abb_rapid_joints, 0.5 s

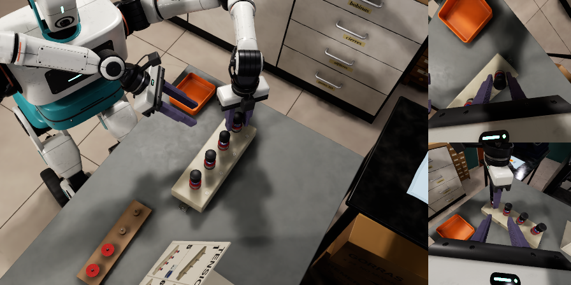R joints 157 2 -124 106 -56 20 42, 440 150 157, 49 55 -67, 75 -66 0, 46. L joints 123 42 -109 82 -67 97 19, 504 266 79, 0 0 -100, 32 95 0, 40. Torso joints 200. Base. Camera 957 -275 1135, -36 36 -86, 63 77 6
T_ROB_R: MoveAbsJ [157.0,2.5,-124.4,106.3,-56.0,20.3,41.8], vmax, fine, tool0;
T_ROB_R: g_MoveTo 45.8;
T_ROB_L: MoveAbsJ [123.0,41.8,-108.8,82.2,-66.8,97.3,19.4], vmax, fine, tool0;
T_ROB_L: g_MoveTo 40.1;
Set_torso [199.8];
Set_base [0.0,0.0,0.0];

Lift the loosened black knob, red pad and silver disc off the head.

T_ROB_R: MoveAbsJ [157.0,2.5,-124.2,106.1,-55.9,20.5,41.7], vmax, fine, tool0;
T_ROB_L: MoveAbsJ [118.7,42.8,-102.4,82.2,-70.2,100.1,-45.3], vmax, fine, tool0;
Set_torso [198.6];
Set_base [-0.1,0.0,0.0];
